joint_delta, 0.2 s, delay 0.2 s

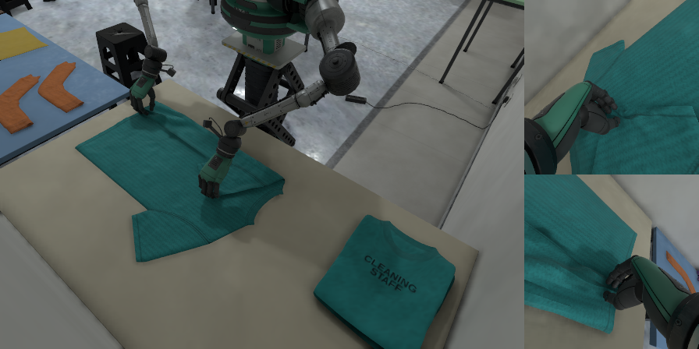R joints 64 70 -106 119 -164 49 -96, 389 -251 24, -3 -1 -100, 100 0 -3, 13, tips 15 33 124, 21 61 125, 4 61 125, -12 62 122, -28 64 110. L joints 73 52 -107 95 31 -42 78, 517 222 25, 0 0 -100, -100 0 0, 14, tips 15 -32 125, 21 -61 125, 4 -61 125, -12 -62 121, -28 -64 109. Torso joints 343. Base. Camera 960 727 852, -54 -38 -75, -61 79 5

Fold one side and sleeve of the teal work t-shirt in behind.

R496496500495495498504499t501500500i500500500m500500500r500500500l500500500 L496498501496496502502499t500500500r500500500 B500500500
